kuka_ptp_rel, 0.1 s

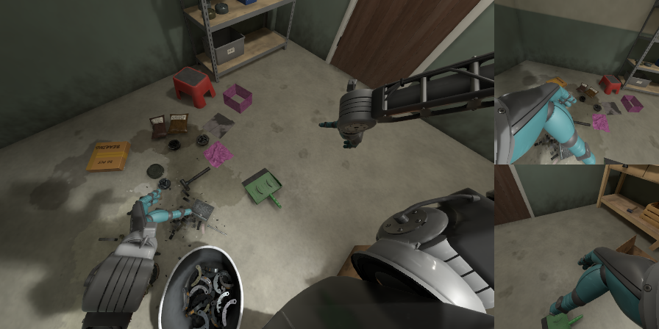R joints 10 140 -32 142 86 -61 -172, 305 -499 783, 49 -10 -87, -68 -67 -31, 96, tips 35 -1 125, 22 112 122, 4 111 125, -13 108 121. L joints 23 34 -37 142 18 -91 96, 434 59 784, 20 -62 -76, -91 -40 8, 96, tips 15 12 123, 21 -106 124, 4 -106 125, -13 -107 122. Torso joints 107. Base. Head -38 63. Camera 210 -39 1251, 36 -28 -89, -62 -79 0

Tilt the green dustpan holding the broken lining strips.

R: GRIP(50.0)
R: SET_thumb({thumb_x -2.7, thumb_y 29.6, thumb_z -18.4})
R: SET_index({index_x 0.7, index_y 8.2, index_z -9.1})
R: SET_middle({middle_x 0.0, middle_y 15.2, middle_z -9.5})
R: SET_ring({ring_x -2.2, ring_y 15.8, ring_z -10.4})
